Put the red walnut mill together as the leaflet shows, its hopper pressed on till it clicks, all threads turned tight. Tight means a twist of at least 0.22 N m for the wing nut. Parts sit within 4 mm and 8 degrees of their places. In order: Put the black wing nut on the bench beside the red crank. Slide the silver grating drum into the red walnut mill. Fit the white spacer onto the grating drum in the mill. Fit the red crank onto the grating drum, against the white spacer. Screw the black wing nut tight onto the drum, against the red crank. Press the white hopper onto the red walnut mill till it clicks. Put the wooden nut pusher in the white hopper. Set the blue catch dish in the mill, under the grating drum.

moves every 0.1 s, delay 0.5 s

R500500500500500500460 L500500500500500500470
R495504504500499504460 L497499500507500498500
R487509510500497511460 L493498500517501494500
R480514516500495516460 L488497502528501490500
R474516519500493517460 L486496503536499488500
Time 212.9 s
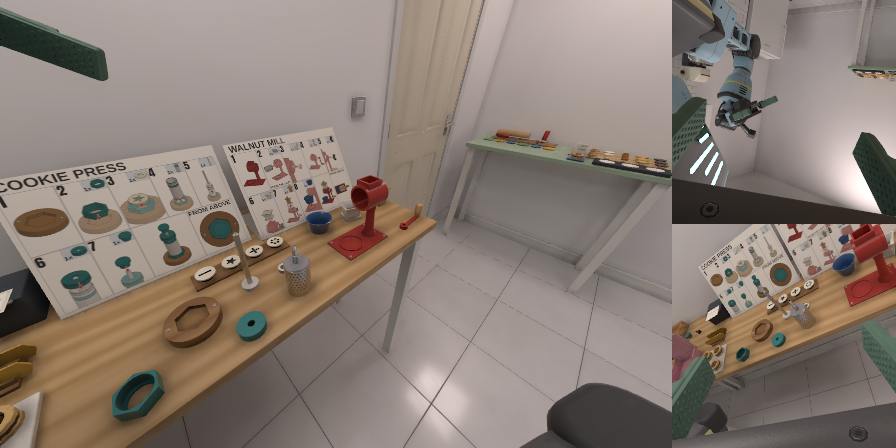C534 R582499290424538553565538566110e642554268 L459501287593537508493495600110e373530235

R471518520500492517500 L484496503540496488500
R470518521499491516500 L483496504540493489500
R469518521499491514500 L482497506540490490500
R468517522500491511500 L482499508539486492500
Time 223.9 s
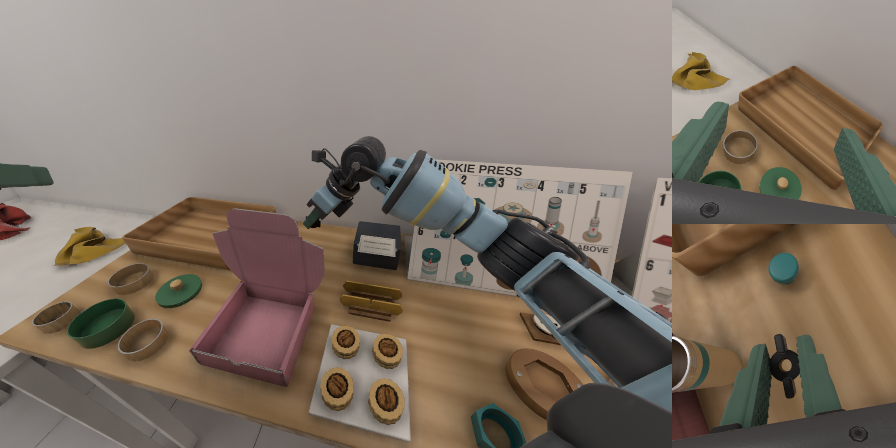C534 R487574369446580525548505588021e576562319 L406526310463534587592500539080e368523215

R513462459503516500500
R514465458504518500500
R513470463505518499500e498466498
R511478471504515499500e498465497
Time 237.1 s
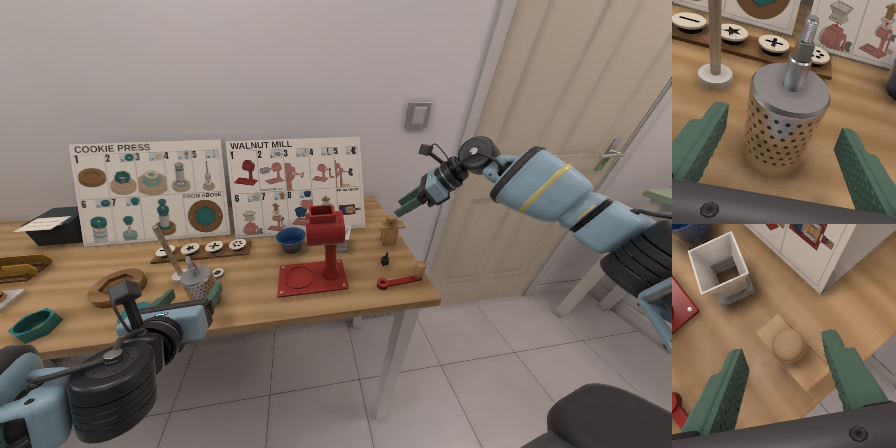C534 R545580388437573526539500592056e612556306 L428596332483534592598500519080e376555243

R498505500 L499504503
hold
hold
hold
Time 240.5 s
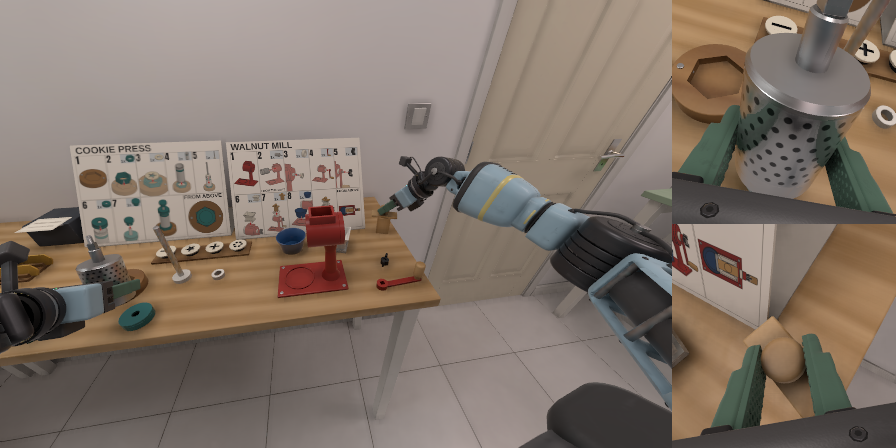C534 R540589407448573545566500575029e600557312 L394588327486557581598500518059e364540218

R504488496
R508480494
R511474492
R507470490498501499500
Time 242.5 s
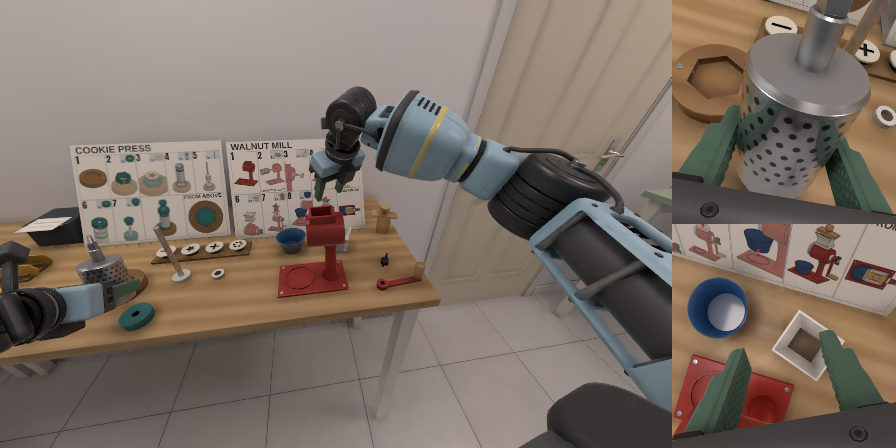C534 R494563380479589541581492558053e571536320 L394588327486557581598500518059e364540218

R450517475505500504500
R451521475505500506500
R452523475506499508500
R454527476506498509500
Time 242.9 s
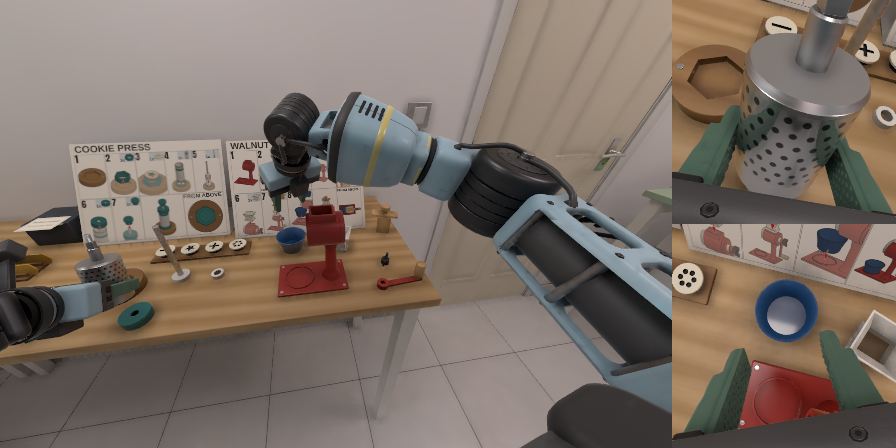C534 R471565370479587545583491555053e555534319 L394587327486557581598500518059e365540217

R458530477506498509500
R465529480506498509500
R475523485505498508500
R486515491503498505500
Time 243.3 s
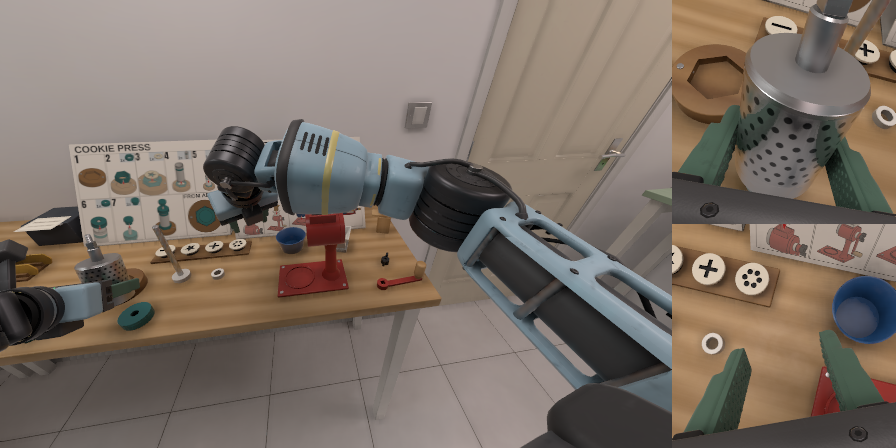C534 R450573360474582551584493554053e540537317 L394587327486557581598500518059e365540217

R494507496501499502500
hold
hold
hold
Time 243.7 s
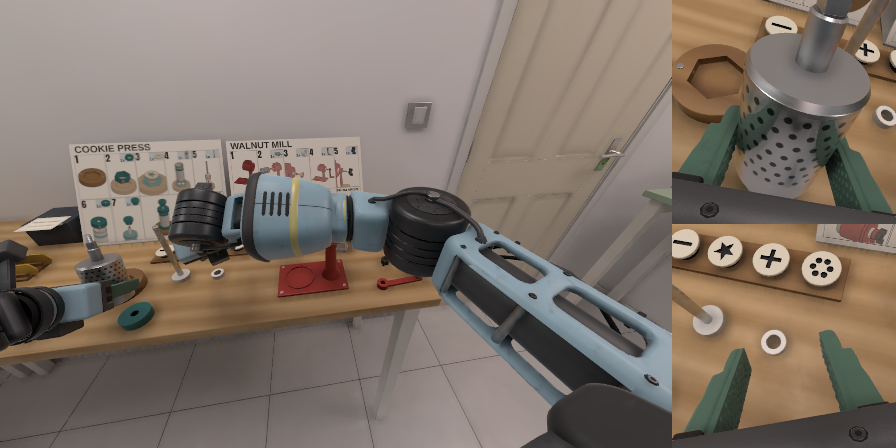C534 R432586350462572558583499556053e530547314 L394588327486557581598500518059e365540217

hold
R498507503
R496514506
R494519509
R494521510
R494521509
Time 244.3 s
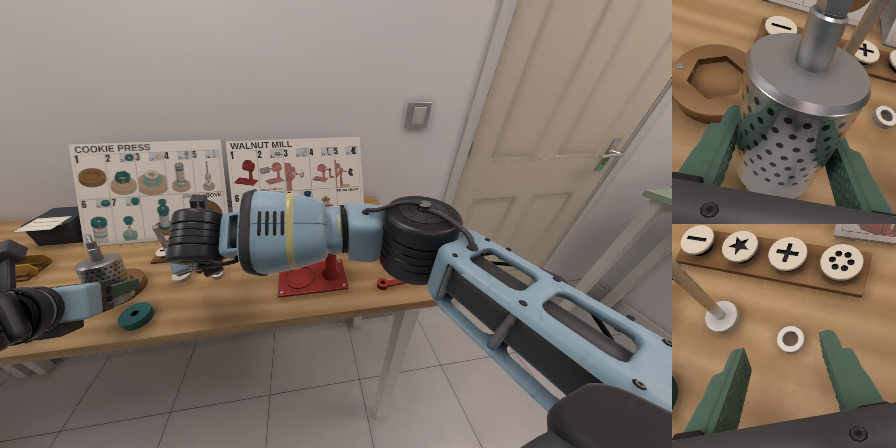C534 R430588349460571558582500557053e529548313 L394587327486557581598500518059e364540217

R494519508
R494518508
R494517507
R496515506
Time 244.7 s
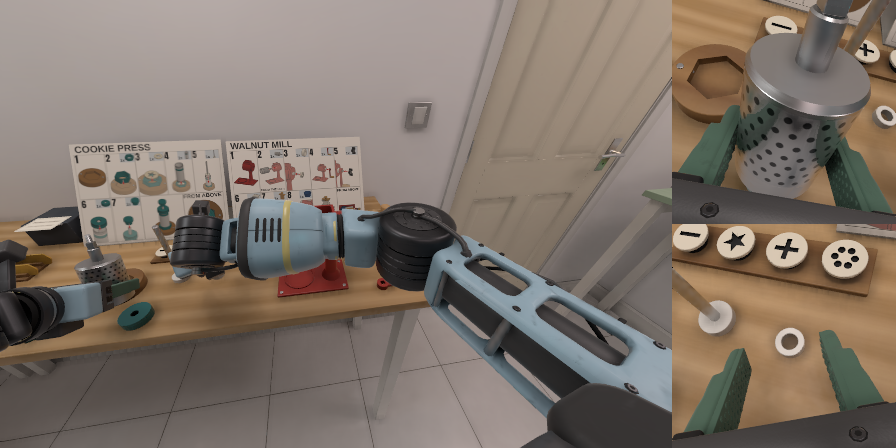C534 R428594352460571558582500557053e526553312 L394588327486557581598500518059e364540217

R497511505
R498506503
hold
hold
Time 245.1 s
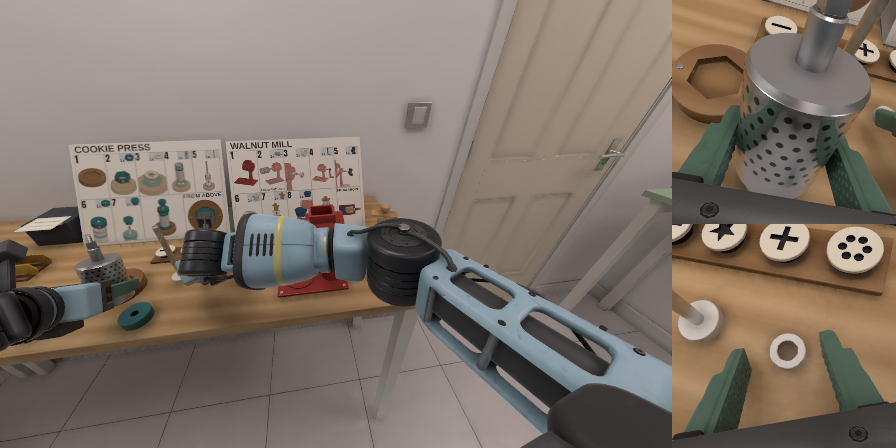C534 R426602355460571558582500557053e523556310 L394587327486557581598500518059e364540217

hold
R501500500500500500460
R501500500500500500460
R500500500500500500460
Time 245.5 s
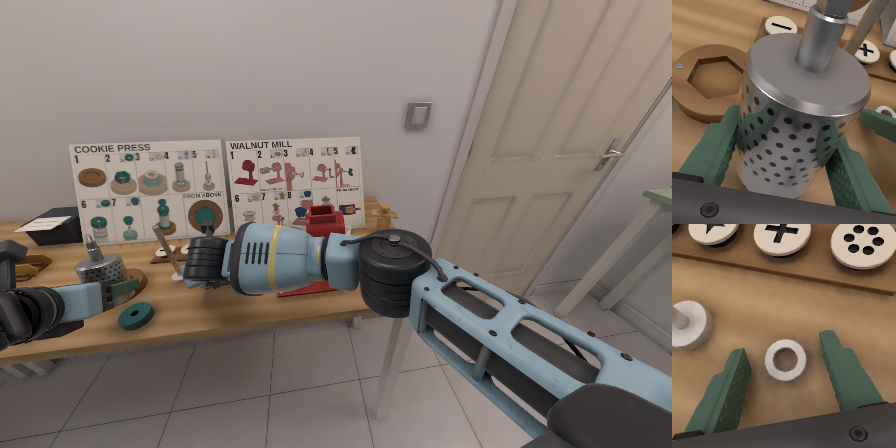C534 R425607358460571558582500557053e521559308 L394587327486557581598500518059e364540217

R500500500500500500469
hold
hold
R500496500
R500488500
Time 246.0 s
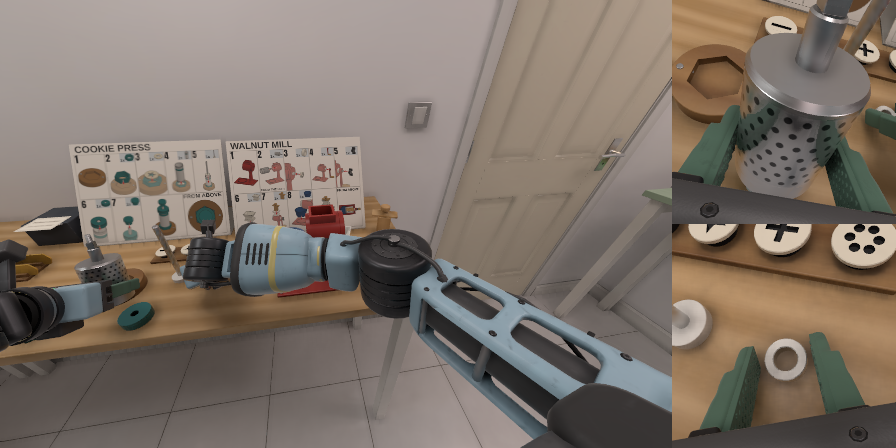C534 R425607358460571558582500557031e521559309 L394587327486557581598500518059e364540217

R501480494497504504500e503487504
R503474484491512509500
R508470473484521516500
R512467464478528522500
R518465462476532525500
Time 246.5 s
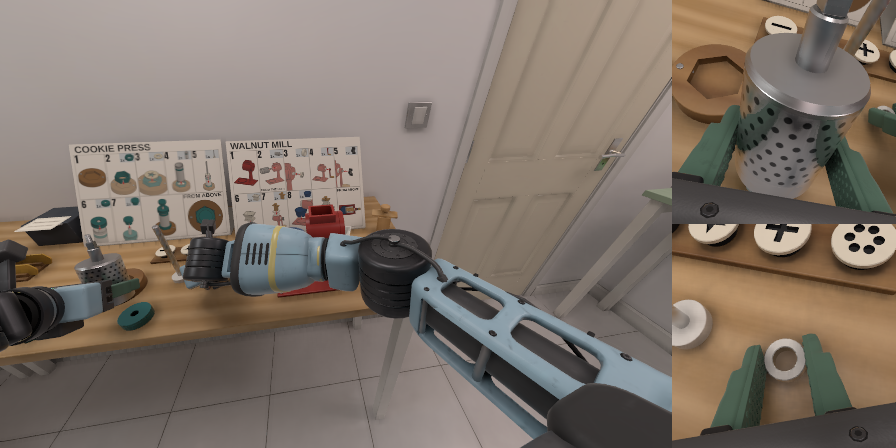C534 R425606358460571558582500557029e521559309 L394588327486557581598500518059e364540217

R522463462477532526500
R527463465478530526500
R531463469479527525500
R536464474481525524500
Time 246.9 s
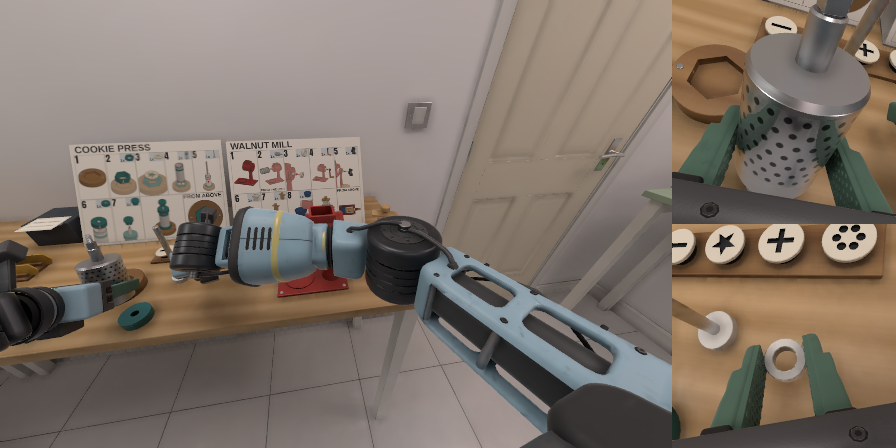C534 R427594349460573555590523536029e527554312 L394588327486557581598500518059e365540217

R540466479483523523500e533506509
R544468484485520522500e536508508
R548471489486517520500e538511506
R551476494487514518500e542513504
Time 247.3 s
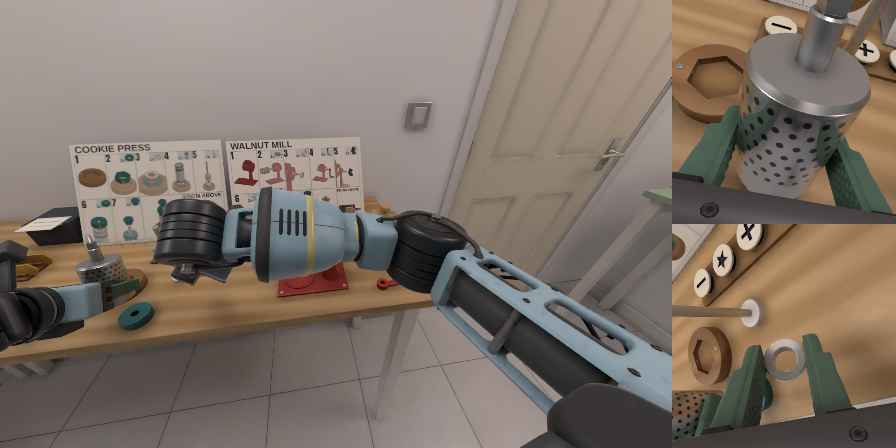C534 R435580335455574550581557488029e534555315 L394588327486557581598500518059e364540217

R553479499488512515500e546512502
R554483503490509513500e550512499
R555487507491506512500e555512494
R555492510492504510500e559513489
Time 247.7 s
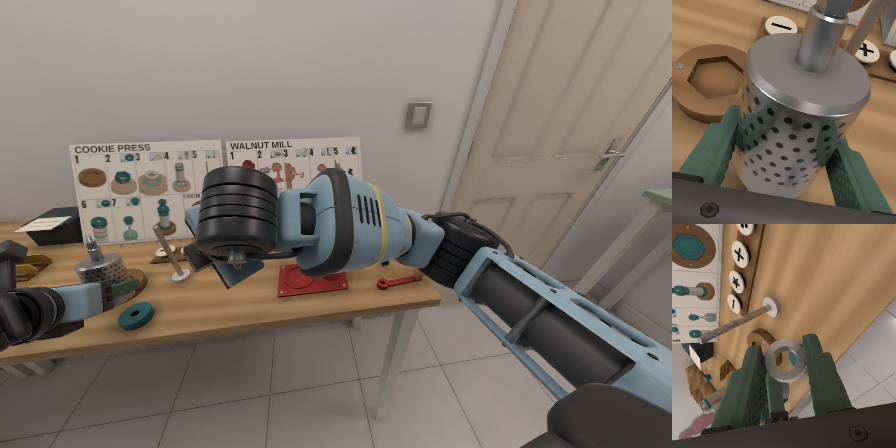C534 R451565325446569549547573450029e548558319 L394588327486557581598500518059e364540217

R555495513493503508500e563512484
R555499516494501507500e564511477
R554502518494500506500e564510471
R553505520495499504500e561506467
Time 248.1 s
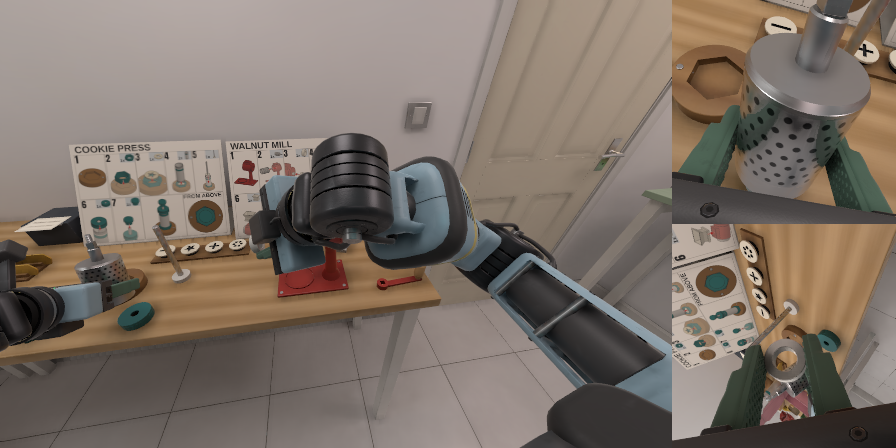C534 R477555324438562548517570431029e574565319 L394588327486557581598500518059e364540217

R552507522496498503500e557502463
R551509523497497503500e552498460
R550511524498496502500
R547514524498495502500
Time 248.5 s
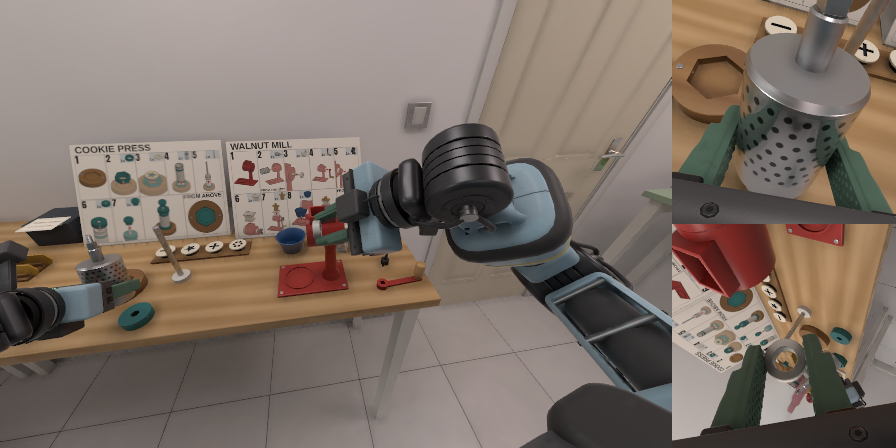C534 R501554329432559544506564424029e601570309 L394588327486557581598500518059e364540217

R544514524498495501500
R537513521499496500500
R528510516500497500500
R517507510500498500500
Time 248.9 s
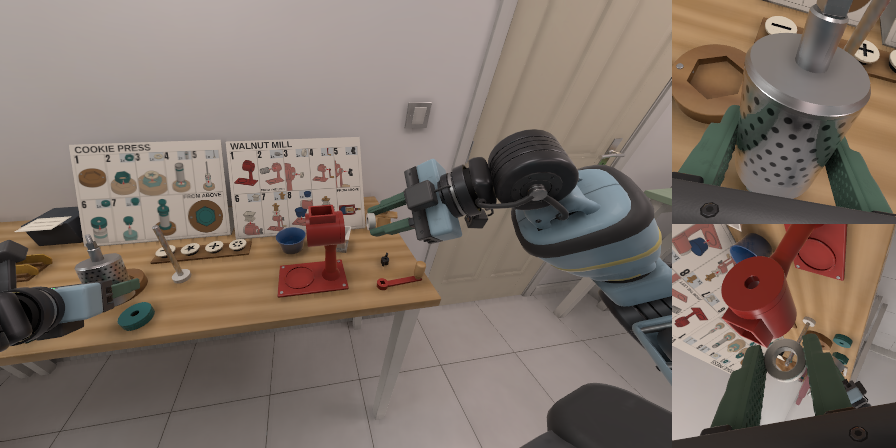C534 R520556337428558539506561421029e619570297 L394588327486557581598500518059e364540217

R507503504
hold
hold
hold
